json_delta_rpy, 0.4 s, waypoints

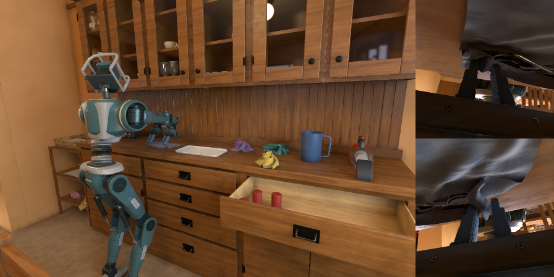R 468 -8 224, -64 0 -77, 1 -100 -1, 20. L 466 158 223, -63 -1 -77, 1 -100 1, 20. Base. Camera -770 -1289 599, 80 56 -20, 57 -82 -3

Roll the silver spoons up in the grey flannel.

{"right": {"position": {"x": 4.4, "y": -12.0, "z": -1.4}, "grip": 0.36}, "left": {"position": {"x": 3.4, "y": 11.7, "z": -0.6}, "rotation": {"roll": 0.2, "pitch": 0.3, "yaw": 0.0}, "grip": 0.36}, "base": {"forward": -0.1, "left": -0.2, "turn_left": 0.0}}
